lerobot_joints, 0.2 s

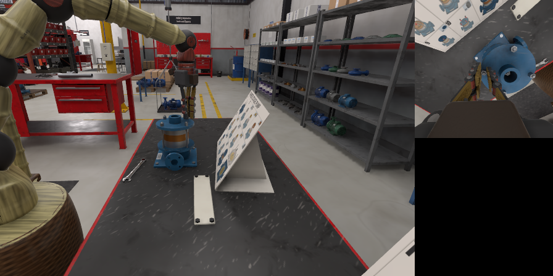R joints -30 15 19 74 1 71 72, 581 318 184, 0 1 -100, -67 -74 -1, 14. Torso joints 48. Camera 553 -611 435, 11 93 -36, 99 -12 1
{"j1.pos": -29.8, "j2.pos": 15.5, "j3.pos": 19.0, "j4.pos": 73.6, "j5.pos": 0.5, "j6.pos": 70.9, "j7.pos": 71.9, "grip.pos": 10, "t1.pos": 48.0}

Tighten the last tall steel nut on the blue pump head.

{"j1.pos": -30.2, "j2.pos": 15.1, "j3.pos": 19.2, "j4.pos": 74.0, "j5.pos": 0.2, "j6.pos": 70.6, "j7.pos": 72.9, "grip.pos": 21, "t1.pos": 48.0}
